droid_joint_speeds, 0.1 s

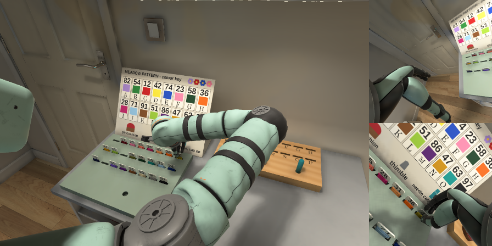R joints 88 78 -86 116 76 -90 131, 545 -302 53, 0 0 -100, 83 -56 0, 12, tips 13 27 104, 20 51 105, 5 52 105. L joints 149 70 -95 121 -114 103 -123, 446 123 344, 0 0 -100, -98 -19 0, 81, tips 13 10 103, 18 -89 104, 3 -90 105. Torso joints 163. Base. Camera -72 -242 639, 80 -12 -59, -18 -98 -5

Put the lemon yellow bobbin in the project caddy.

[-0.04, -0.03, -0.01, -0.02, -0.05, 0.02, 0.02, 0.96, 0.000, 0.011, 0.000, 0.000, 0.000, 0.000, 0.000, 0.000, 0.000, 0.00, 0.00, 0.00, 0.00, 0.00, 0.00, 0.00, 0.00, 0.000, 0.000, 0.000, 0.000, 0.000, 0.000, 0.000, 0.000, 0.000, 0.000, 0.000, 0.000, 0.00]
